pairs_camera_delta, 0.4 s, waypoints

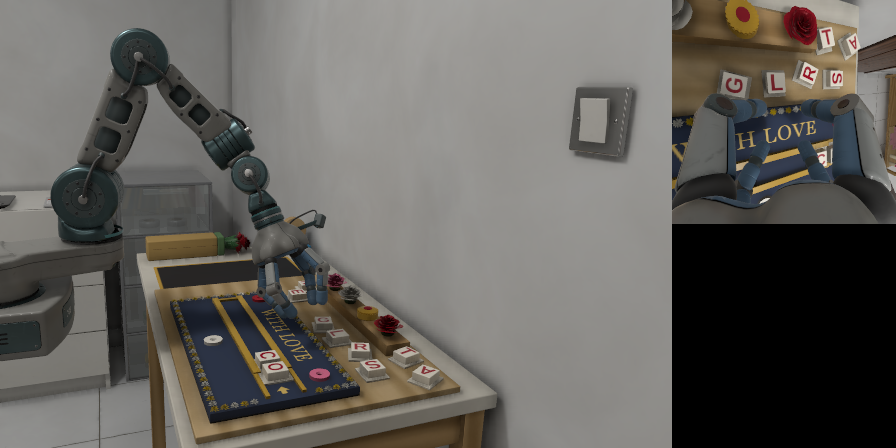R -66 151 1075, 37 93 -2, -40 14 -91, 67, tips 0 -44 157, 43 0 157, 0 43 157, -43 0 157. Camera 484, 3 -97 -22

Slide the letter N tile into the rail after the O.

position x=+12 y=-34 z=+154 rotation rx=+13.1 ry=-1.6 rz=-1.9 grip=+1 thumb thumb_x=+0 thumb_y=+0 thumb_z=-1 index index_x=+1 index_y=+0 index_z=+0 middle middle_x=+0 middle_y=+1 middle_z=+0 ring ring_x=+0 ring_y=+0 ring_z=+0
